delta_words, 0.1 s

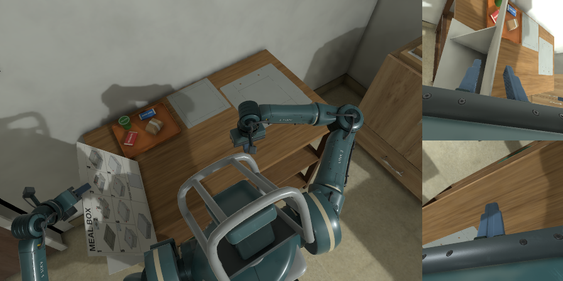R 61 872 529, -1 100 1, -95 0 -31, 0. L -486 815 359, 15 66 73, 80 -51 30, 40. Base. Camera 1075, -6 83 55, 100 8 0

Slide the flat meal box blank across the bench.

R right 0 tipaway 0 open 1 L left 14 up 26 near 4 B500500500
